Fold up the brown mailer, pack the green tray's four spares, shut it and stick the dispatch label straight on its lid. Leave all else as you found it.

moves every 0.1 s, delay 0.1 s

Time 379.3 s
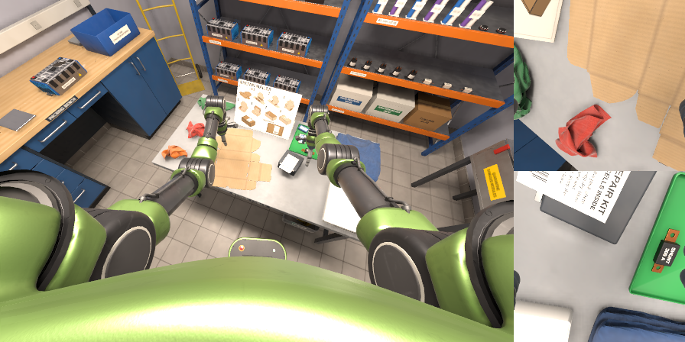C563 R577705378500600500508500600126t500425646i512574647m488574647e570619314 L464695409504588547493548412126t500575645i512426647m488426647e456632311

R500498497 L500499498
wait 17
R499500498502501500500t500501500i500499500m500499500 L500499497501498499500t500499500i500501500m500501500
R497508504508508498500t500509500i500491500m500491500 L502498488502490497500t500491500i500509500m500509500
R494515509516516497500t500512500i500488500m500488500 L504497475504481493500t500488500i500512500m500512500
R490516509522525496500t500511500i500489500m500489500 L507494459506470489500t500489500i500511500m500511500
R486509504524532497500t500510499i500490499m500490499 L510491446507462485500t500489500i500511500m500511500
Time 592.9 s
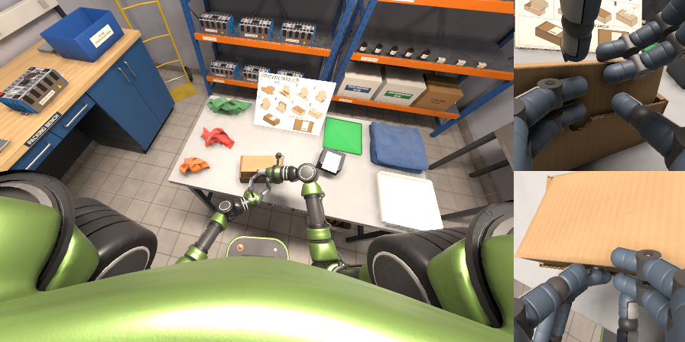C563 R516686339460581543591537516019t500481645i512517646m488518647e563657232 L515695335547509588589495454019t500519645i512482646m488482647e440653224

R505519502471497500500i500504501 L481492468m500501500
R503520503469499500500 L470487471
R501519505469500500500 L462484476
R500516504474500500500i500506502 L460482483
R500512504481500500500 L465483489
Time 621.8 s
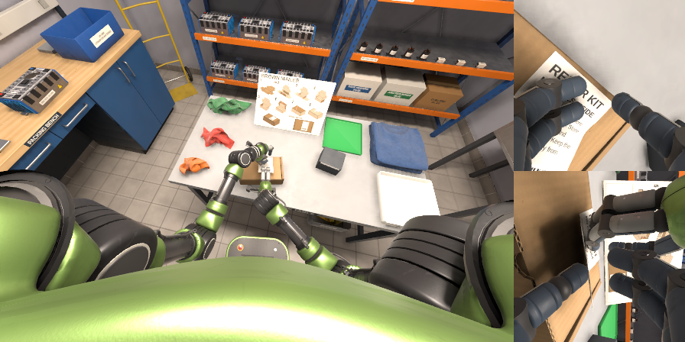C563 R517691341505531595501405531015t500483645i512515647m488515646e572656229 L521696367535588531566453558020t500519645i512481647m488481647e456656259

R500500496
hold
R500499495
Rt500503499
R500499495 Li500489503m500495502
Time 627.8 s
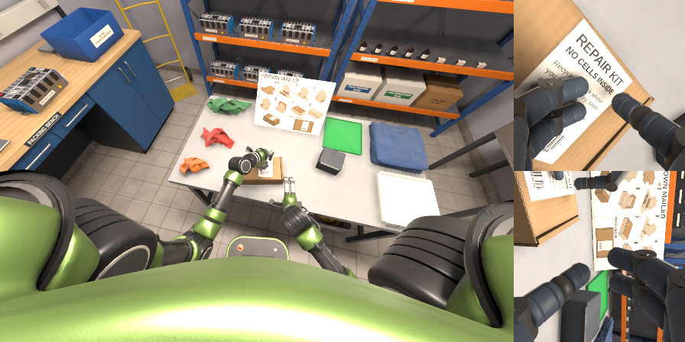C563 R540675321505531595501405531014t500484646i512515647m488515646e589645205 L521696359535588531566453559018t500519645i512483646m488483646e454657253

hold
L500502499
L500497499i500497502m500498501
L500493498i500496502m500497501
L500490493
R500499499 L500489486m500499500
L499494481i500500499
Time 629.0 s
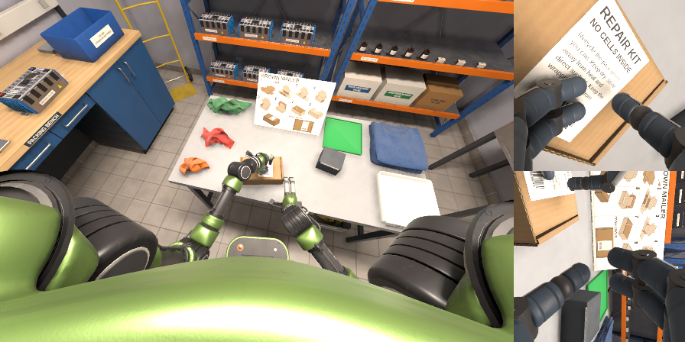C563 R540675321505531595501405531014t500484646i512515647m488515646e589645204 L521696353535588531566453559020t500519645i512482646m488482647e451657248

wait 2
Li500498501
L500501499m500498501
L500497499i500497502m500497501
L500492498
L500489492i500497502
L499489486m500499500
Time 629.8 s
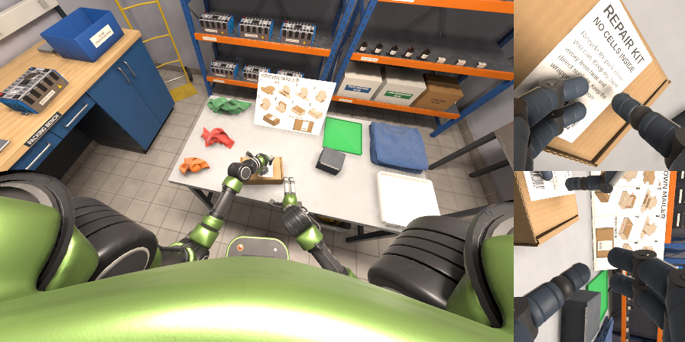C563 R540675320505531595501405531014t500484646i512515647m488515646e589645204 L521696352535588531566453559019t500519645i512482647m488482647e451657247

L499494481i500500499m500501499
L499501481i500501499m500501500
L499508485
L499513490
L500511495
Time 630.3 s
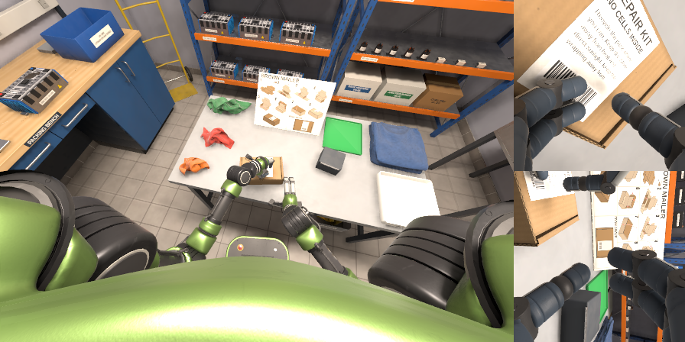C563 R540675321505531595501405531014t500484646i512515647m488515646e589645204 L521695346535588531566453559020t500519645i512482647m488482647e448657243

L500507498
hold
Lm500499500
Li500498501
Lm500498500
Li500497501
Lm500497501
Li500496501
Li500495502m500497501
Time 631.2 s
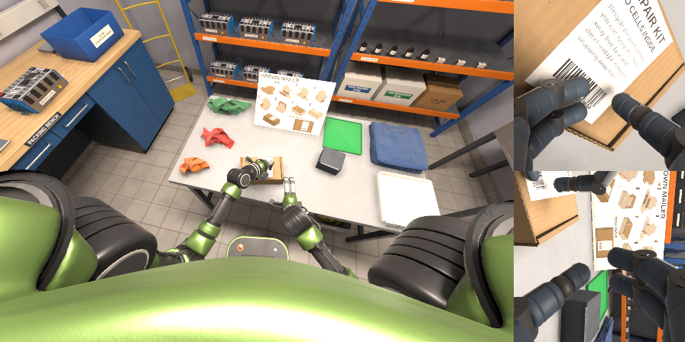C563 R540675321505531595501405531014t500484646i512515647m488515646e589645205 L521697346535588531566453559018t500519645i512484646m488483646e448657242

hold
L500503499m500496501
L500504499i500495502
L500505499
Li500494502
Lm500496502
L500504499i500493503
L500501500m500495502
L500497500
L500494501i500492503
L500491502
L500490510
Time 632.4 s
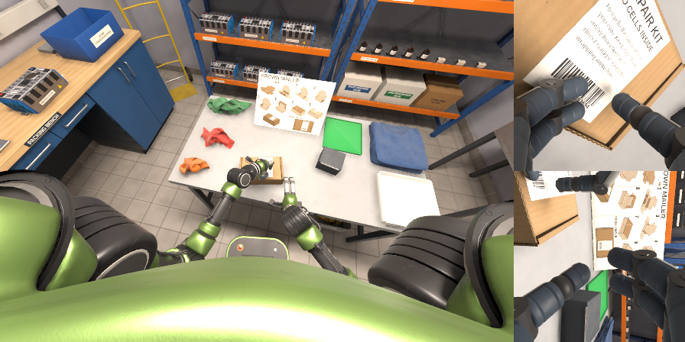C563 R540675321505531595501405531014t500484646i512515647m488515646e589645204 L521696346535588531566453559020t500519645i512482647m488480647e448657242

L500490518m500502499
L500495526i500503498m500503499
L500502528i500505498
L500510522i500505498
L500514513
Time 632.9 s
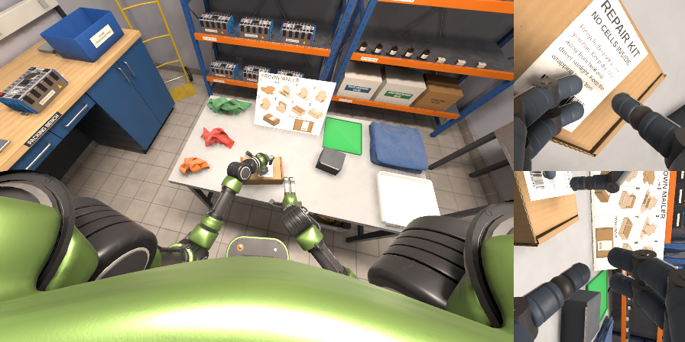C563 R540675321505531595501405531014t500484646i512515647m488515646e589645204 L521694352535588531566453559022t500519645i512479648m488481647e451657248

hold
L499507501
hold
L500504500500499500500i500497501
L500504500
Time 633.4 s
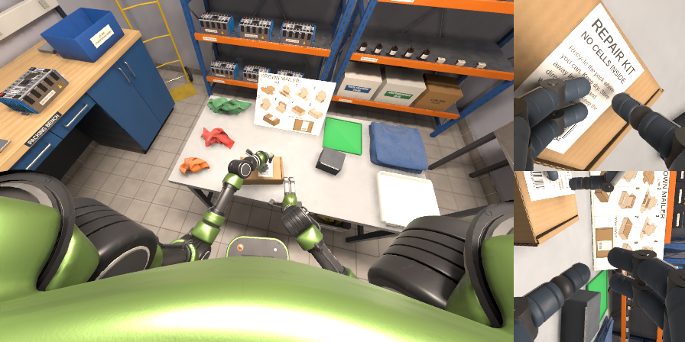C563 R540675321505531595501405531014t500484646i512515647m488515646e589645205 L521697356535588531566453559017t500519645i512485645m488484646e452657251

Li500495502m500497501
Lm500496501
Li500494502
Lm500495502
Li500493502
R504499499500501500500t500496500i500504500m500504500 Lt500505500i500488502m500490502
R528494495500508500500t500488500i500512500m500512500 L500500500t500513500i500477502m500480501
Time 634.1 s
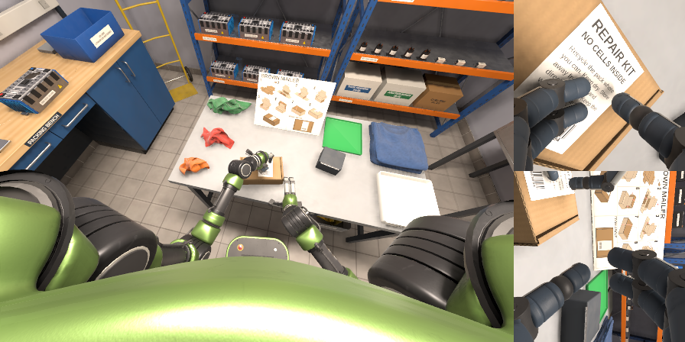C563 R540675321505531595501405531014t500484646i512515647m488515646e589645205 L521697356535588532565453560018t500519645i512484645m488484646e452657250

R551490491500515500500t500482500i500517500m500517500 L500497499t500515500i500472501m500475501
R550490491500515500500t500486500 L499494498i500471501m500474501
R534493493500511500500m500509500 L498492497t500505500i500474500m500477500
L498485497i500479500m500482500
L497477498m500487500
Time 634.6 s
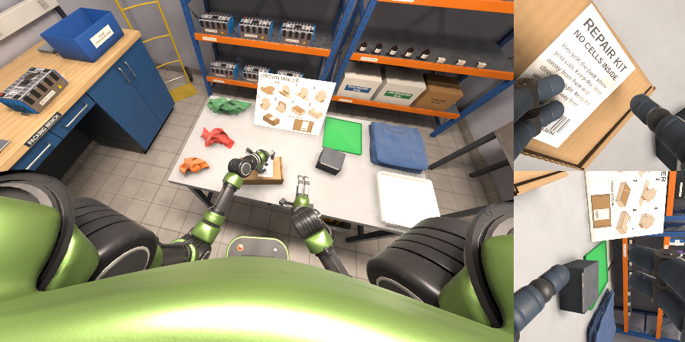C563 R554672318518531593505405531048t500467646i512532647m488532647e586642196 L521694356535588532565453559055t500534645i512462646m488461646e452657251

R501499500 L494466501502499499500i500492501m500498501
L488458503505498497500i500509501m500510501
L472458502507494497500i500515501m500513500
L454464499507490497500i500515500m500511500
L431472492506485498500
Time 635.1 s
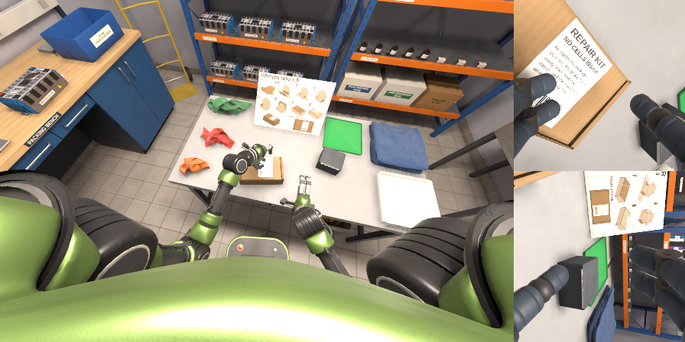C563 R555672318519531593506405531049t500466646i512533647m488533647e586642195 L516681356536586537562449559055t500534645i512461647m488463647e451657249

L415479485504481499500m500503500
L404485475502478500500
L401489465500476500500
L402490454499474500500
L409490449498474501500
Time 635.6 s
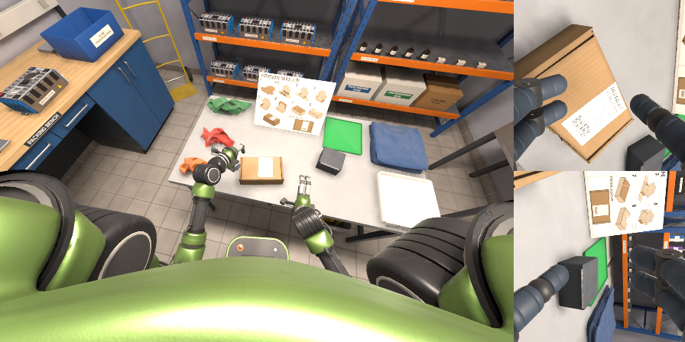C563 R555672318519531593506405531049t500466646i512533647m488533647e586642195 L483674350526584548545445571050t500534645i512466646m488467647e448655230

L434492459498480501500
R500500499 L462495474
hold
hold
hold
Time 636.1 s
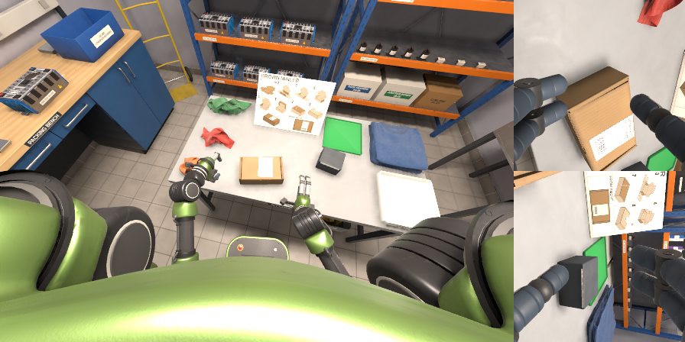C563 R555672318519531593506405530049t500466646i512533647m488533647e586642196 L463671339516585551529447579050t500534645i512466646m488467647e454649212

hold
hold
hold
L499501500
L499501501
hold
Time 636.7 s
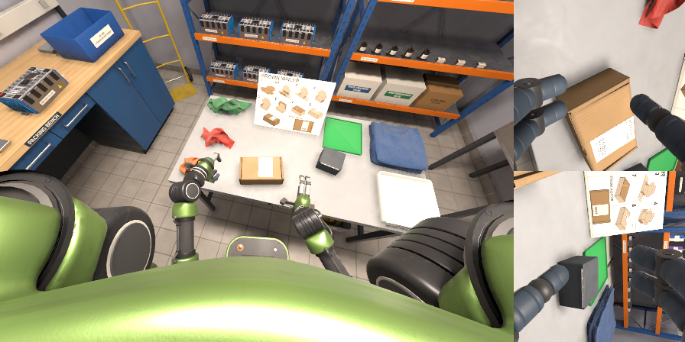C563 R555672318519531593506405531049t500466646i512533647m488533647e586642196 L462671338516585551529447580050t500534645i512466646m488467647e454649212

hold
hold
hold
hold
hold
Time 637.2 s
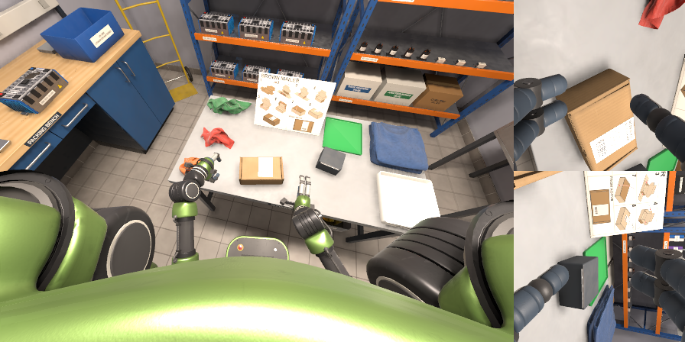C563 R555672318519531593506405531049t500466646i512533647m488533647e587642196 L462672338515585551529447580050t500534645i512466646m488467647e454649212

hold
hold
hold
hold
hold
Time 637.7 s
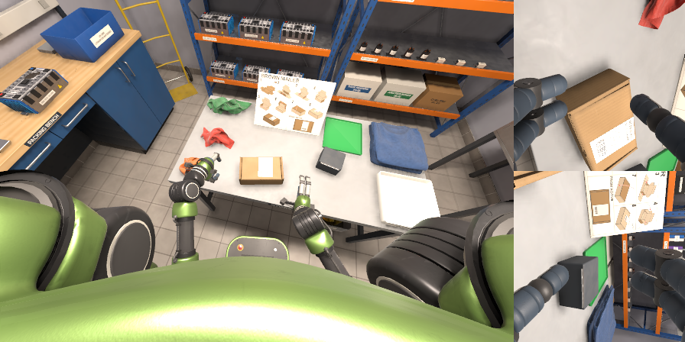C563 R555672318519531593506405531049t500466646i512533647m488533647e587642196 L462672338515585551529447580050t500534645i512466646m488467647e454649212

done
